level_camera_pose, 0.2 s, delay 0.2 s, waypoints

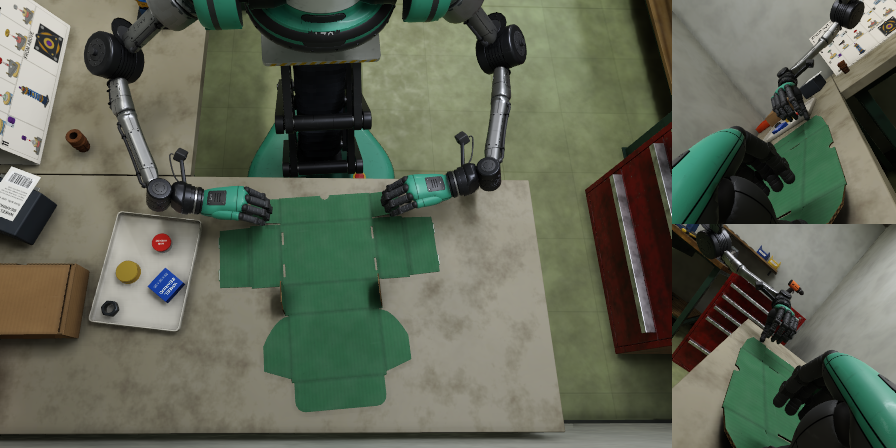R -145 1057 412, 56 83 -1, 83 -56 0, 37, tips 14 14 126, 21 66 125, 4 66 125, -12 67 122, -28 69 109. L 164 1055 437, -55 83 -10, 81 56 14, 34, tips 15 -16 126, 21 -66 126, 4 -66 125, -12 -66 122, -28 -69 109. Base. Camera 1111, 3 94 34, 100 -3 0
R464764353556583499583444500037t500500500i500500500m500500500r500500500l500500500 L541764359445583490581556514034t500500500i500500500m500500500r500500500l500500500 B500500500

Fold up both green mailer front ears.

R467759353558581499581442499012t503527495r500499500 L538759359443581490580558513013t502477496l500501500
